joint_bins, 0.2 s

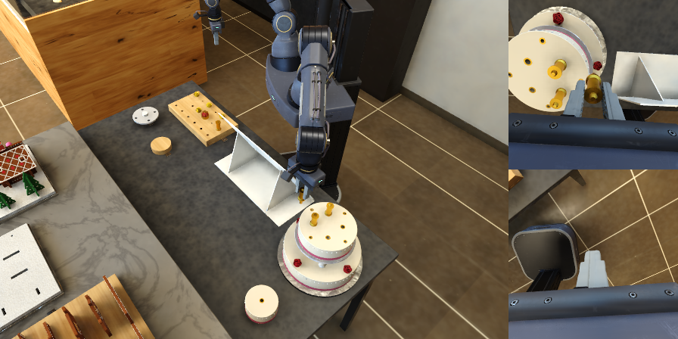R joints 23 20 -12 112 -20 39 -19, 353 -417 204, 0 0 -100, 0 -100 0, 0. L joints 45 25 -30 70 6 69 -47, 253 677 302, 0 -1 -100, 42 -91 0, 22. Torso joints 588. Base. Camera 567 1359 1235, -15 -65 -75, -97 22 0

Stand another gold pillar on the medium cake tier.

128 128 128 128 128 128 128 1 154 137 130 107 139 138 105 1 128 128 128 128
